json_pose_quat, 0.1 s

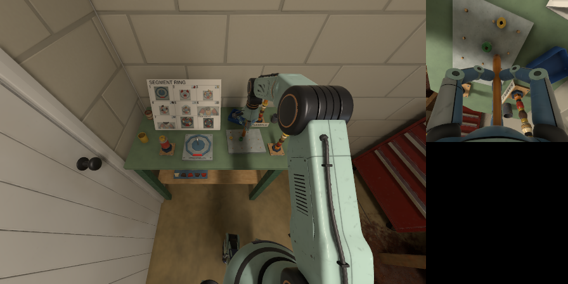R 605 132 104, 0 1 -100, 100 2 0, 9, tips 0 -13 132, 11 6 132, -10 6 132. Base. Camera 43 223 713, 57 10 -82, 18 -98 0
{"arm": {"position": [0.605, 0.132, 0.104], "rotation": [0.003, -0.700, -0.714, -0.002], "gripper": 0.009, "thumb": [0.000, -0.013, 0.132], "index": [0.011, 0.006, 0.132], "middle": [-0.010, 0.006, 0.132]}, "base": [0.000, 0.000, 0.000]}

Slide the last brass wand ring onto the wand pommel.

{"arm": {"position": [0.605, 0.132, 0.124], "rotation": [0.002, -0.700, -0.714, -0.002], "gripper": 0.000, "thumb": [0.000, -0.007, 0.128], "index": [0.003, 0.001, 0.126], "middle": [-0.003, 0.002, 0.126]}}
